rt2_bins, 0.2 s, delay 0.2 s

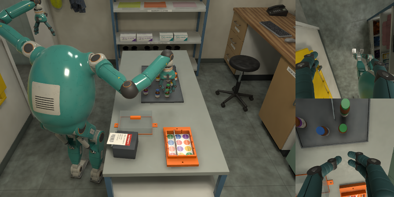R 85 -655 963, 2 -7 -100, 23 -97 8, 14, tips 0 -16 145, 12 15 147, -12 15 147. L 376 355 1126, 0 0 -100, 0 -100 0, 126, tips 0 75 145, 12 -74 147, -12 -74 147. Base. Camera -1058 -813 1772, 77 19 -61, 24 -97 0

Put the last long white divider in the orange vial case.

0 164 136 128 128 127 129 227 128 128 128 128 128 128 128 128 128 128 128 128 128 128 128 0 128 128 128 128 128 128 128 128 128 128 128 128
